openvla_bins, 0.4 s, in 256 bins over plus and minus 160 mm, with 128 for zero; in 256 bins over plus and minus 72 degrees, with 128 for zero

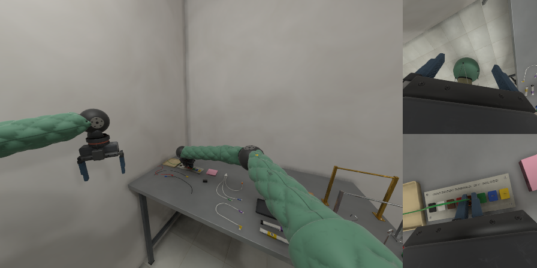R -84 265 1106, 26 65 71, 89 13 -44, 9. L -377 156 528, -1 96 27, 90 -11 41, 110. Camera 588, 0 -96 -27

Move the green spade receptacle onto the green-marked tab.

127 125 128 128 128 128 0 128 128 128 128 128 128 255
